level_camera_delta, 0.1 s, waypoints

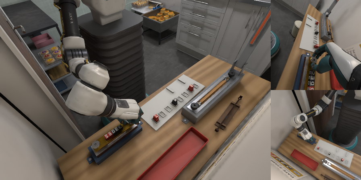R -59 474 292, 1 100 0, 92 0 38, 23, tips 15 28 124, 24 66 126, 7 65 125, -10 40 66, -21 39 59. Base. Camera 551, -6 73 68, 100 8 0

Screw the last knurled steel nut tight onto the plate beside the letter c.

R499501500501502500484t500503500i500498499m500496500r500500500l500500500 B500500500
